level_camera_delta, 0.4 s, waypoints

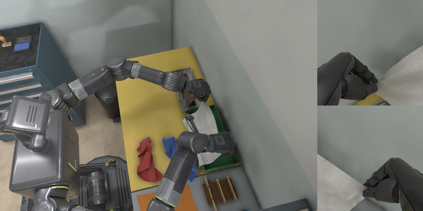R 213 820 295, 24 97 5, 95 -25 20, 0, tips 15 40 126, 21 53 126, 3 49 127, -12 47 122, -28 49 109. L 163 828 527, 23 97 5, -95 24 -21, 0, tips 15 -40 125, 22 -52 126, 4 -51 125, -12 -47 121, -27 -48 110. Base. Camera 1037, -5 86 52, 100 6 0

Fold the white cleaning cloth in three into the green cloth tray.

R500500500500500501500t502523492i499489496m501494497r500501499l500500500 L500500500500500501500t502482493i499510496m500504498r500499500l500500500
